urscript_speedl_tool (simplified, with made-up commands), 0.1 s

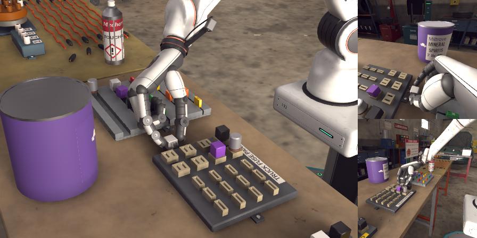R -10 525 794, 29 83 -49, -86 -1 -51, 12, tips 21 43 177, 25 92 178, 6 62 105, -14 57 93, -30 55 85. Base. Camera 532, 1 52 85, 100 -2 0

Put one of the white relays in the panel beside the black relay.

speedl(in_tool([0.000, 0.000, 0.000, 0.00, 0.00, 0.00]), a=5)
rq_move(241)
set_thumb([0.001, 0.022, 0.000])
set_index([0.011, -0.011, 0.000])
set_middle([0.000, 0.000, 0.000])
set_ring([0.000, 0.000, 0.000])
set_little([0.000, 0.000, 0.000])
set_base([0.000, 0.000, 0.00])
